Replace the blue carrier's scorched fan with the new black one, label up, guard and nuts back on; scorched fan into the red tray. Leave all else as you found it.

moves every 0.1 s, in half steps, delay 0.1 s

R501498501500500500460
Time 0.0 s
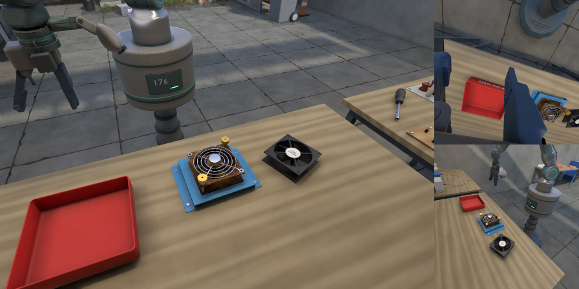C543 R411584368500600500592500540090e424455437

R520500501500514500460
R548504500503538500460
R578510500503560500460
R599514497504574502477
R608514498503582503500
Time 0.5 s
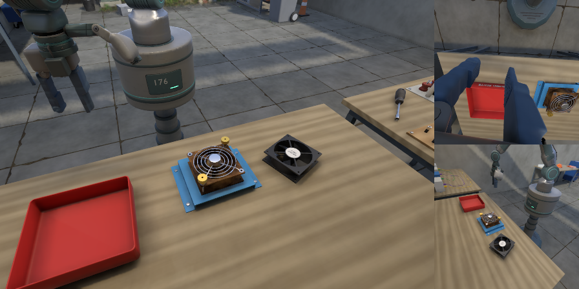C543 R423586367500600502600500508049e428456435

R609514497503586503500
R609514497501586501500
R611514495500586503500
R611514495498586504500
R609514497498586504500
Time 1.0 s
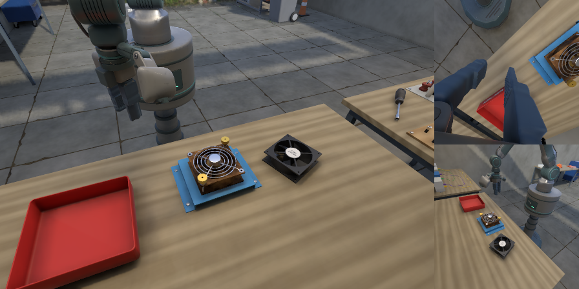C543 R452590366499600505575504434038e442459431

R608514495497588503500
R609516494496588504500
R608514495494588502500
R606514496496586501500
R599512495494582500500
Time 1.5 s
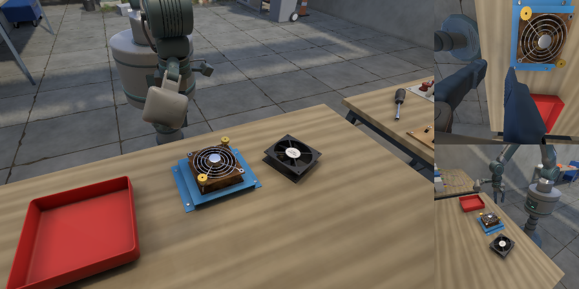C543 R482595364498600503503503400038e457465427

R590512495494574500500
R575510497496564498500
R562508498496552498500
R540504500499534499500
R516500500499516499500
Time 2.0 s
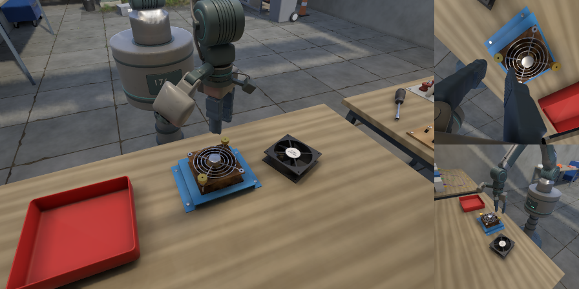C543 R503598363499600500446500416038e469470426

hold
hold
hold
hold
R500496503
R498494504
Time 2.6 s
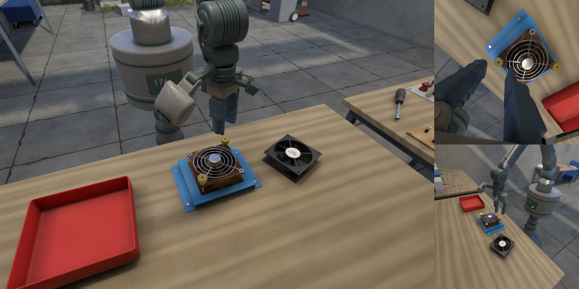C543 R504599362500600500443500418038e470471426

hold
hold
hold
R503522503500498500500
R508546506
R511554506500498500500
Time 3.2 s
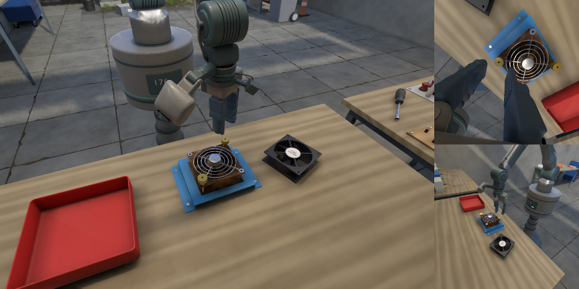C543 R504600363500600500443500418038e471472425

R508544506500498500500
R504536504
R501528504
R500514503
R500502503
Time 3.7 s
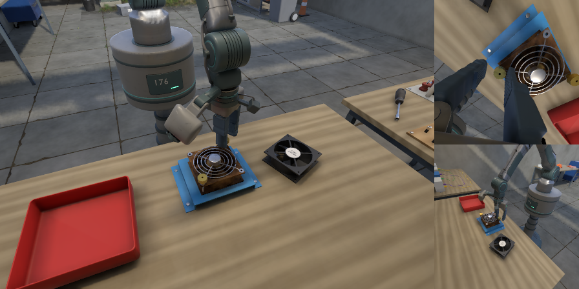C543 R506612364500600500444500417038e474478421

hold
hold
R500498503500500500462
R500498506
hold
R501498504500492500500
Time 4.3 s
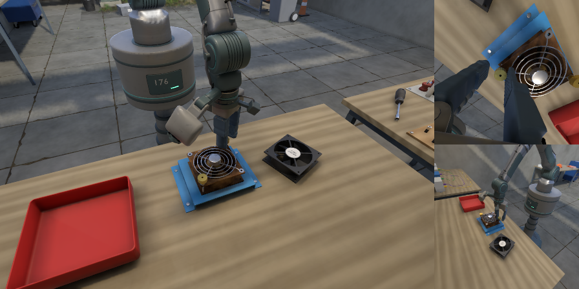C543 R506613364500600500444500417025e475479421

R504498502500450500500
R508498501501406499500
R510498502501384499500
R511498503501378499500
R509498508501378499500
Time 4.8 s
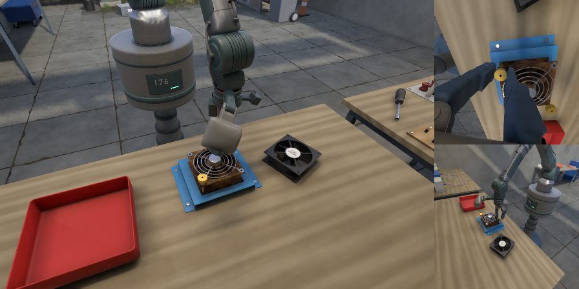C543 R508613364499600500510500400022e475479421

R508498509501380499500
R508498512501380499500
R506498513503380500500
R502498514503380500500
R500498516503380500500
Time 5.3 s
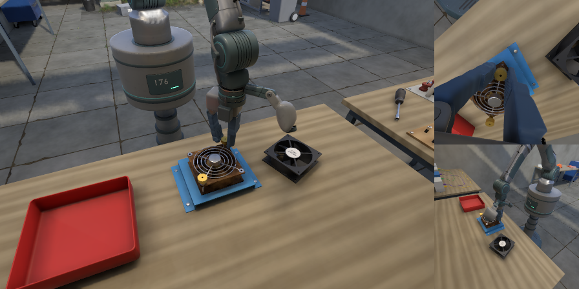C543 R511613365500600499594500466022e477479422

R498498515503380500500
R495498515503382500500
R492498515503382500500
R489498512501380501500
R488498511501380501500
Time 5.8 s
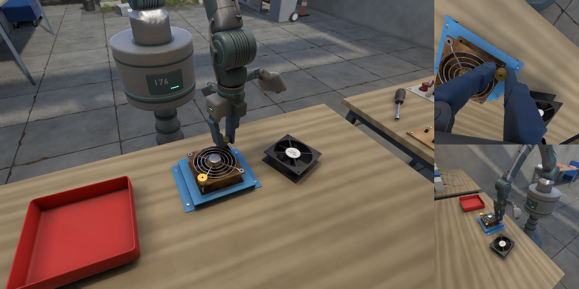C543 R510613368501600499572500569022e477477423

R487498509501380501500
R486498505501380501500
R486498502501380501500
R487498501500382503500
R487498498500382503500
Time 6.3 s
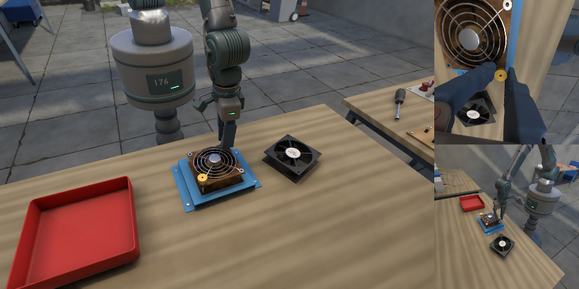C543 R507613369501600500469500595022e475476423

R490498495499382501500
R492498494500382500500
R493498493500380500500
R496498493499388501500
R499498496497430500500
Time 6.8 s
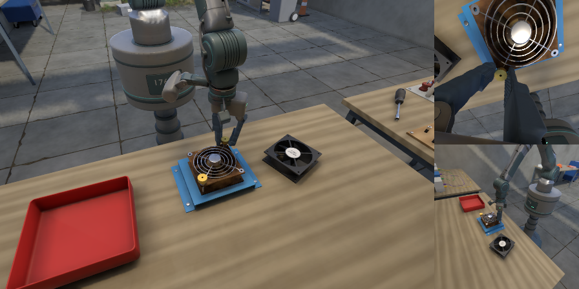C543 R505613367500600501401500515022e474477422

hold
hold
R500498503500500500500
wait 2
R494498502500500500516
R491498502500508500500
R492498509500550500500
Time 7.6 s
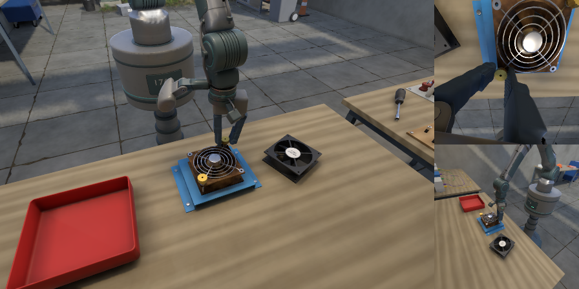C543 R505613366500600500400500494022e474477422

R494498514500596500500
R502496514500616500500
R508496515500618500500
R511498512500618500500
R512498511500620500500
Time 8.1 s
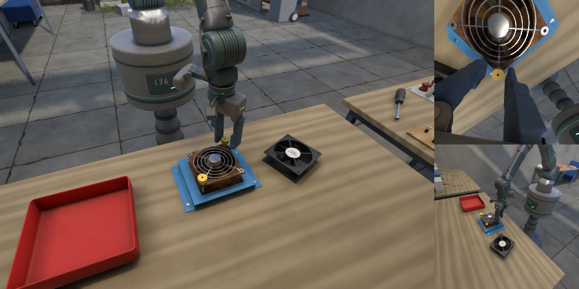C543 R505612369500600500427500568038e474476423

R514498506500620500500
R514496504500618500500
R514496498500618500500
R513498497500618500500
R510498494499618499500
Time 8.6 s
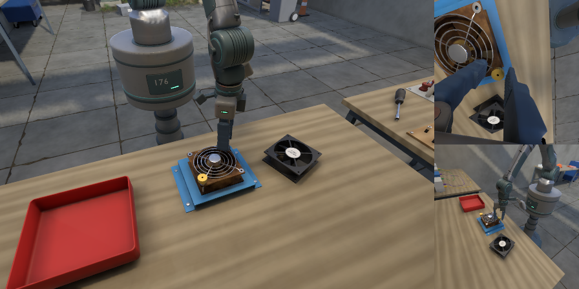C543 R509612370500600500529500596038e476476424

R510498491499620499500
R508498488499620499500
R504498486500618500500
R500496484500618500500
R497498487499618501500
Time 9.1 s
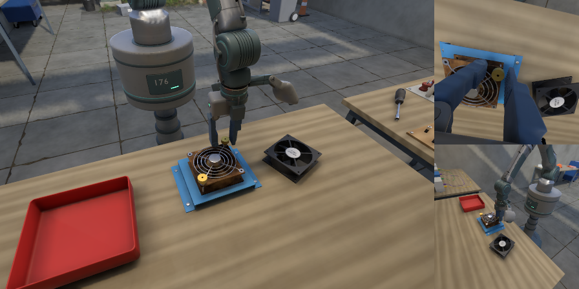C543 R512613367500600500599500516038e478479422

R492498488497618500500
R491498490497618500500
R486496491499618501500
R486496494499618501500
R486498496497620500500
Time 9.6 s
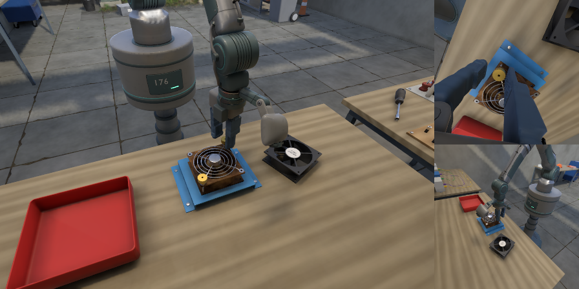C543 R510613364500600501558501418038e476480421

R484498500499620501500
R484498506500618500500
R487496509500610500500
R491496508500568500500
R496498504499524501500
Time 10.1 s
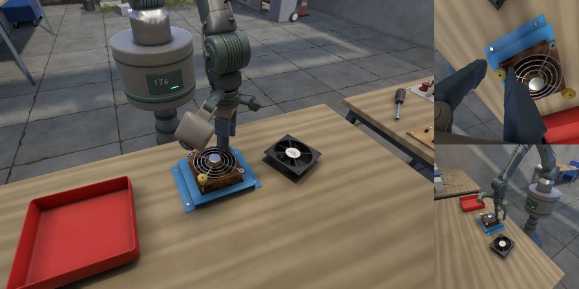C543 R507613363501600500463500407038e474479421

hold
hold
R501496501500498500462
R503496503
hold
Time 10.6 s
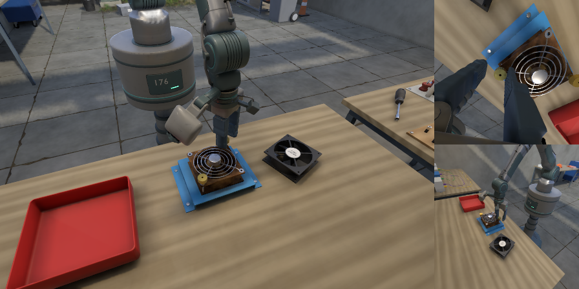C543 R506612364500600500445500417038e474478421

R501498504500492500500
R504498502500452500500
R508498501503406500500
R510498502503384500500
R511498503501380499500
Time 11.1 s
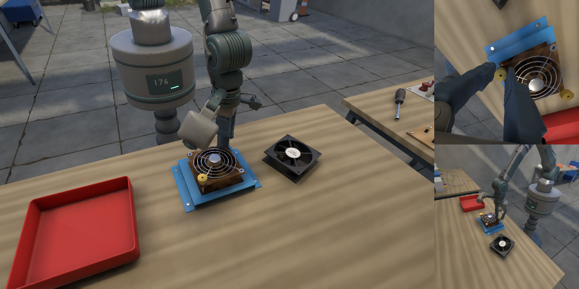C543 R507612364499600500477500403022e475479421

R511498506501380499500
R511498509501380499500
R508498512501380499500
R506498513503380500500
R503498516503380500500
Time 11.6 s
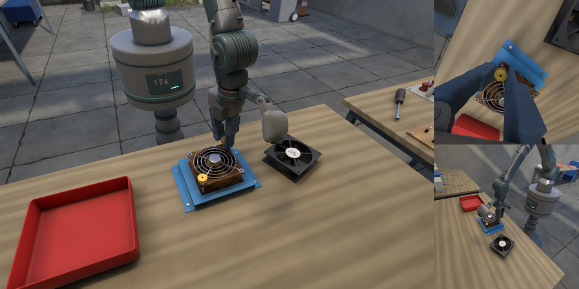C543 R510612364500600499577500436022e477479422

R500498516503380500500
R498498515503380500500
R495498515503380500500
R494498514504380502500
R492498512503382503500
